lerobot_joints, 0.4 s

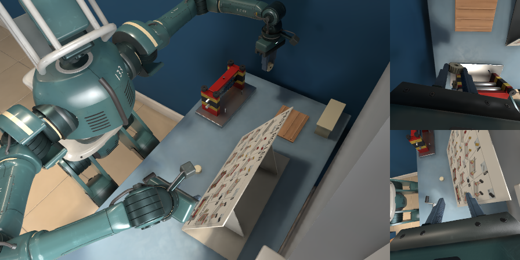R joints 102 45 -87 97 -56 75 -40, 458 -90 278, -7 57 -82, 100 5 -5, 50. L joints 81 92 -74 95 -88 94 -10, 368 541 177, 6 -2 -100, -23 -97 1, 29. Torso joints 329. Base. Camera 695 -306 950, -39 46 -80, 81 58 -7
{"right_j1.pos": 101.7, "right_j2.pos": 44.6, "right_j3.pos": -86.9, "right_j4.pos": 96.7, "right_j5.pos": -56.2, "right_j6.pos": 74.9, "right_j7.pos": -39.6, "right_grip.pos": 46, "left_j1.pos": 80.6, "left_j2.pos": 92.3, "left_j3.pos": -73.7, "left_j4.pos": 94.8, "left_j5.pos": -87.8, "left_j6.pos": 93.6, "left_j7.pos": -10.3, "left_grip.pos": 27, "t1.pos": 328.8, "forward.pos": 0.0, "left.pos": 0.0, "turn_left.pos": 0.0}

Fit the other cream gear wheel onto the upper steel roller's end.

{"right_j1.pos": 101.7, "right_j2.pos": 44.6, "right_j3.pos": -86.9, "right_j4.pos": 96.8, "right_j5.pos": -56.2, "right_j6.pos": 74.9, "right_j7.pos": -39.6, "right_grip.pos": 46, "left_j1.pos": 85.0, "left_j2.pos": 103.2, "left_j3.pos": -79.1, "left_j4.pos": 100.3, "left_j5.pos": -84.3, "left_j6.pos": 91.7, "left_j7.pos": -46.8, "left_grip.pos": 18, "t1.pos": 329.4, "forward.pos": 0.0, "left.pos": -0.2, "turn_left.pos": 0.0}
